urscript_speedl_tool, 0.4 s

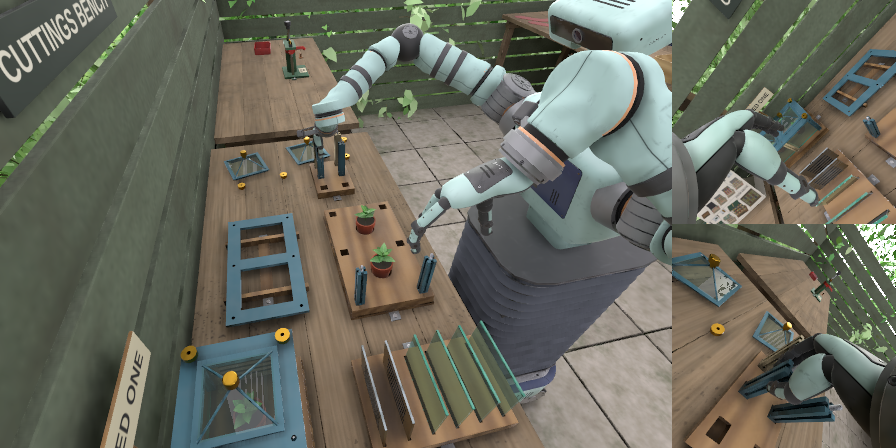R -55 575 924, 0 100 0, -21 0 98, 15, tips 13 26 104, 20 54 105, 5 54 105. L 144 311 304, 0 100 0, 98 0 20, 81, tips 13 10 103, 18 -89 104, 3 -90 105. Base. Camera 690, -1 69 72, 100 1 0

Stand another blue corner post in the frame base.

speedl(in_tool([0.000, -0.035, -0.116, 0.00, 0.00, 0.00]), a=5) # right
rq_move(253) # right
set_thumb([0.000, 0.000, 0.000]) # right
set_index([0.000, 0.000, 0.000]) # right
set_middle([0.000, 0.000, 0.000]) # right
speedl(in_tool([0.000, 0.000, 0.000, 0.00, 0.00, 0.00]), a=5) # left
rq_move(0) # left
set_thumb([0.000, 0.000, 0.000]) # left
set_index([0.000, 0.000, 0.000]) # left
set_middle([0.000, 0.000, 0.000]) # left
set_base([0.000, 0.000, 0.000])
